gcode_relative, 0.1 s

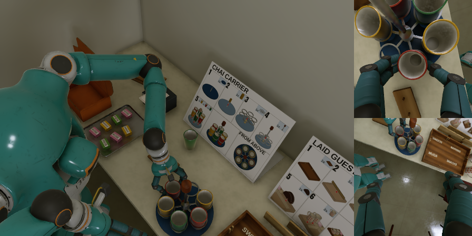R 305 -206 1109, 33 26 -91, 90 -38 22, 126, tips 0 -75 146, 12 74 147, -12 74 147. L 408 74 818, 28 -19 -94, -87 -46 -16, 48, tips 0 33 145, 12 -33 146, -12 -31 146. Base. Camera 476 -507 1894, -6 64 -76, 99 11 1

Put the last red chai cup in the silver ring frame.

T2 G91 G1 X0.0 Y0.0 Z0.0 A0.0 B0.0 C0.0 S33.6
T2 M100 (thumb) 0.0 5.0 0.5
T2 M100 (index) 0.0 -4.0 0.0
T2 M100 (middle) 0.0 -3.5 0.5
